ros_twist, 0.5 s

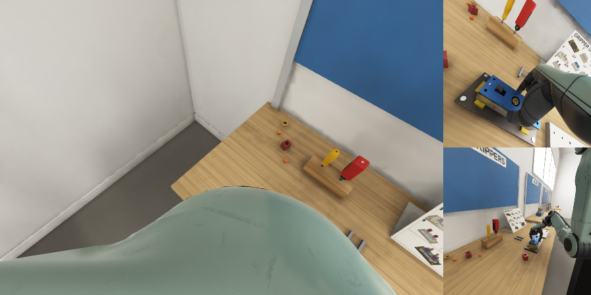R 164 -329 63, 0 1 -100, 86 -50 0, 33, tips 19 20 148, 19 90 150, 8 54 76, -14 52 68. Base. Camera 95 16 887, 49 12 -86, 24 -97 0

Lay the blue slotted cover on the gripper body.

twist: {linear: {x: 0.000, y: -0.001, z: -0.009}, angular: {x: 0.00, y: 0.00, z: 0.00}}
gripper: {position: 0.037}
thumb: {thumb_x: -0.003, thumb_y: -0.060, thumb_z: 0.012}
index: {index_x: -0.008, index_y: 0.057, index_z: 0.012}
middle: {middle_x: 0.000, middle_y: 0.000, middle_z: 0.000}
ring: {ring_x: 0.000, ring_y: 0.000, ring_z: 0.000}
cmd_vel: {linear: {x: 0.000, y: 0.000}, angular: {z: 0.000}}
